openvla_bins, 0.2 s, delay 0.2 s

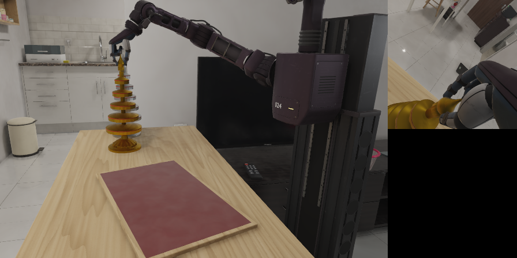R -262 -237 1012, -2 96 27, -96 6 -26, 10, tips 8 22 105, 19 51 106, 6 38 59, -8 35 53, -18 34 48. Base. Camera 372, 2 -96 -27

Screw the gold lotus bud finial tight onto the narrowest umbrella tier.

128 128 128 128 128 128 0 124 110 133 125 146 134 128 128 128 128 128 128 128 128 128 128 128 128
